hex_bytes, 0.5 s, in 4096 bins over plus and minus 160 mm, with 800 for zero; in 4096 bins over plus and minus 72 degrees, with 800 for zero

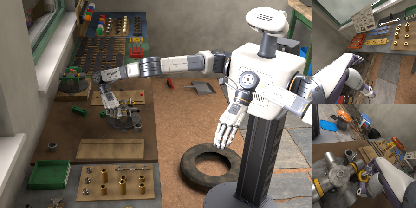R -207 1015 1516, 2 100 2, 54 1 -84, 20, tips 16 23 107, 17 69 107, 6 45 63, -10 42 56, -22 42 51. L 265 783 1042, 0 100 0, 66 0 75, 96, tips 15 12 123, 21 -106 124, 4 -106 125, -13 -107 122, -28 -104 102. Base. Camera 1085, 0 52 85, 100 -1 0

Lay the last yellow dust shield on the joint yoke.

7FD7FC818800800800C5B7F271F84C7E28DA853800800800800800800800800800800800800800800800000800800800800800800800800800800800800800800800800800800
